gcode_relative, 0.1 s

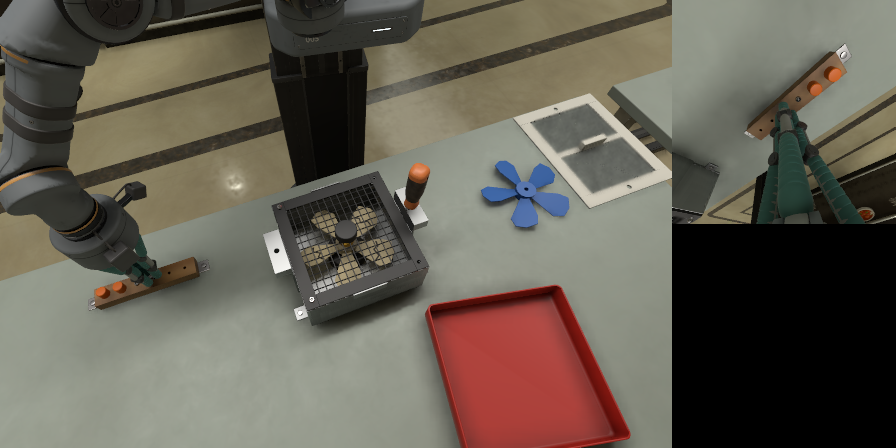R 477 -394 37, 0 0 -100, 20 -98 0, 8. Base. Camera 807 -63 687, -50 4 -86, 15 99 -4

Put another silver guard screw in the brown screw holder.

G91 G1 X0.2 Y0.1 Z-0.6 A0.0 B0.0 C0.0 S5.4
